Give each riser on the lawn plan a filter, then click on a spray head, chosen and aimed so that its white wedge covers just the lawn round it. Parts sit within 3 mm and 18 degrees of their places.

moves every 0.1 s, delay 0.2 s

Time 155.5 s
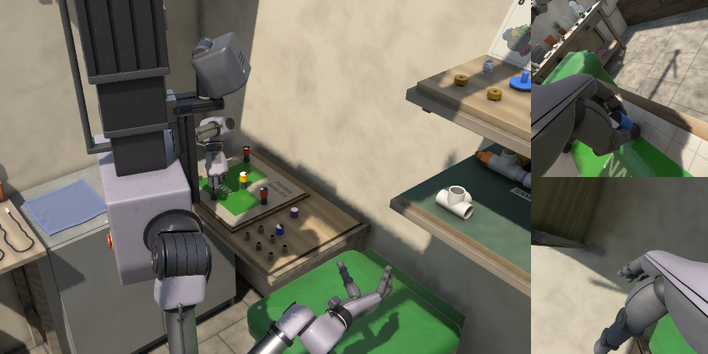C535 R563753520507479597598519497096t515488623i526605624m505606625r484606622l460602603e463785443 L458825706500600500485500599020t514469623i522434625m505434625r488457556l472460551e426753662

hold
Lt504473489i499515495m500514494
Lt501500500i500501500m500501500
Lt500501500i500499500m500499500
hold
Lt500499500i500499500m500499500
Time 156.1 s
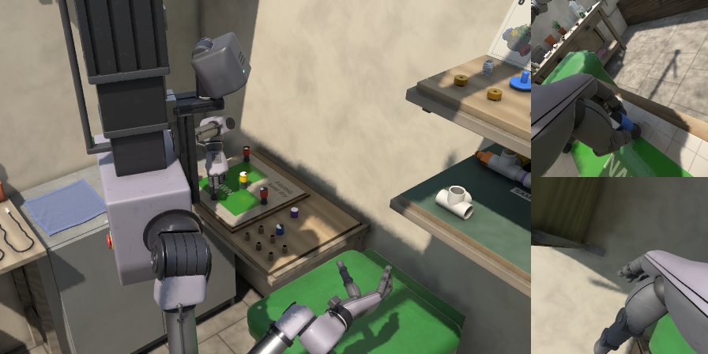C535 R563753520507479597598519497096t515488623i526605624m505606625r484606622l460602603e463785443 L458824706500600500485500599024t514472624i522433626m505433625r488457556l472460551e427753662

Lt500500499
Lt500504500i500496500m500495500
Lt500506500i500495500m500495500r500502505l500501504
L500493500t501506501i500495500m500495500r500501505
L500481500t501506501i500496500m500495500r500501505l500501505
L500467501i500497500r500501505l500501504
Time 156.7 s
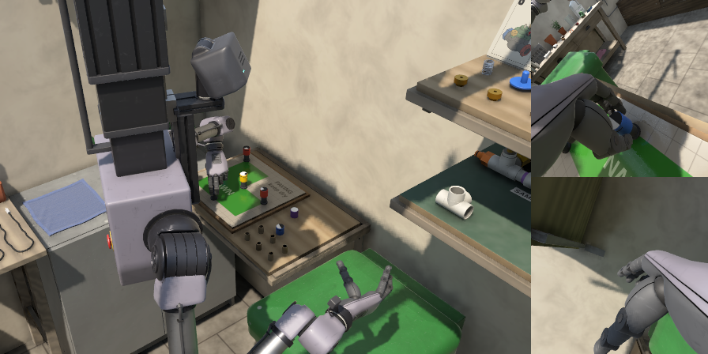C535 R563753520507479597598519497096t515488623i526605624m505606625r484606622l460602603e463785443 L458825706500600500485500599034t514476624i523428626m505428625r488459559l473461553e427753662

L501457500t500506500i501495500m500494500r500501505l500501504
L510452496t500508500i501492500m500492500
L523456491t500509500i501491500m500491500
L532465488m500495500
L532474488i500498500
